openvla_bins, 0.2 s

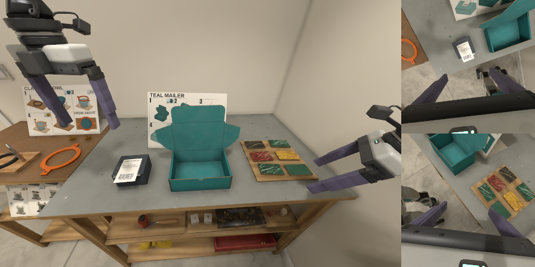R 349 121 412, -39 56 73, 67 -38 64, 128. L -285 -31 352, 0 81 59, 99 8 -11, 128. Base. Head 8 36. Camera 513, 0 -81 -59

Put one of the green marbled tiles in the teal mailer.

112 124 150 115 153 148 255 128 128 128 128 128 128 255 128 128 128 128 128
